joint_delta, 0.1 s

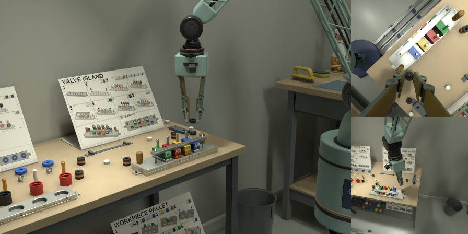R joints 81 23 115 -2 42 -83, 123 -632 132, -2 0 -100, 6 -100 0, 27. Torso joints 21. Base. Camera 1758 -305 621, -93 -23 -28, -23 97 -2

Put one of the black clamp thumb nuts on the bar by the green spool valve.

R463516466514516322474 B500500500
